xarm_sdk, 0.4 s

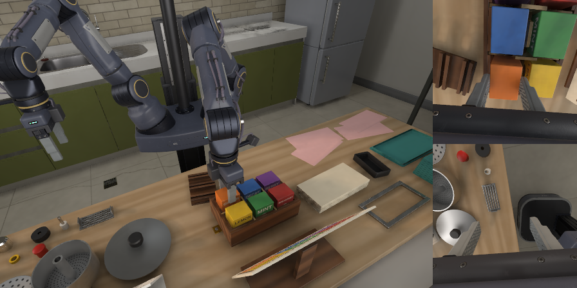R 376 -382 252, 1 0 -100, -100 -8 -1, 76. L 543 34 103, -1 1 -100, 99 17 0, 44. Base. Camera 983 -80 599, -79 17 -58, 26 96 -7
right.set_servo_cartesian([375.5, -382.5, 252.2, -179.7, 0.1, -85.2])
right.set_gripper_position(587)
left.set_servo_cartesian([543.5, 33.8, 103.2, -179.8, -0.7, 99.9])
left.set_gripper_position(340)
base.move(0.0, 0.0, 0.0)

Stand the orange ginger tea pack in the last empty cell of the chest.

right.set_servo_cartesian([375.6, -382.5, 252.0, -179.7, 0.1, -85.2])
left.set_servo_cartesian([542.9, 33.5, 93.2, -179.8, -0.6, 99.9])
left.set_gripper_position(263)
